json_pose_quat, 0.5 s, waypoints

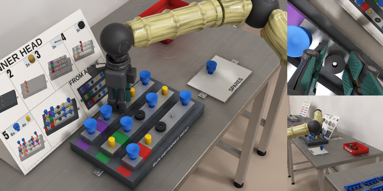R 758 -193 933, 0 -1 -100, 15 -99 1, 37. Base. Camera 343 642 1871, 27 -66 -70, -93 -38 0
{"arm": {"position": [0.758, -0.193, 0.933], "rotation": [0.003, 0.997, 0.077, 0.000], "gripper": 0.037}, "base": [0.000, 0.000, 0.000]}

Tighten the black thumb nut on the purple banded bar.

{"arm": {"position": [0.759, -0.194, 0.933], "rotation": [0.002, 0.940, 0.340, 0.001], "gripper": 0.017}}
